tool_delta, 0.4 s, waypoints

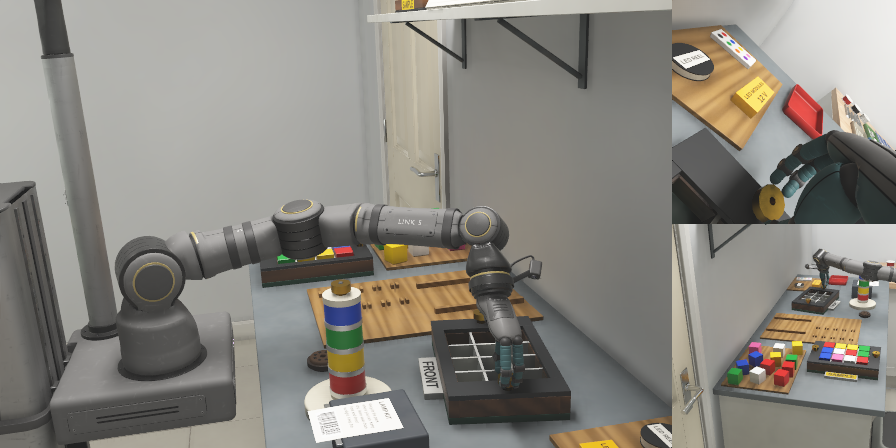R 216 511 908, 0 100 0, -2 0 -100, 27, tips 5 18 103, 20 57 105, 3 57 105. Base. Camera 1493, -2 28 96, 100 7 0

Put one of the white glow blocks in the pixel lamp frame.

R500500470500500500535t507483501i498519500m501519500 B500500500
